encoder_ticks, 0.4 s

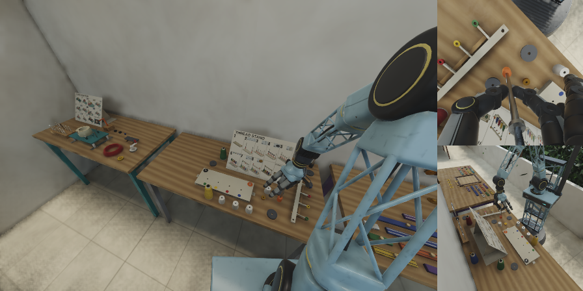R joints 28 17 9 128 2 38 -127, 513 -144 141, -2 8 -100, -28 96 8, 3, tips 0 -14 175, 30 103 173, 0 12 177, -30 103 173. Torso joints 487. Base. Camera 25 206 827, 77 3 -64, 3 -100 0
2369,2245,2156,3503,2067,2477,603,3,0,-14,175,30,103,173,0,12,177,-30,103,173,487,0,0,2048

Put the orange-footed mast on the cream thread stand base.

2334,2237,2235,3497,2017,2505,459,0,0,10,162,30,103,173,0,-26,154,-30,103,173,487,0,0,2048
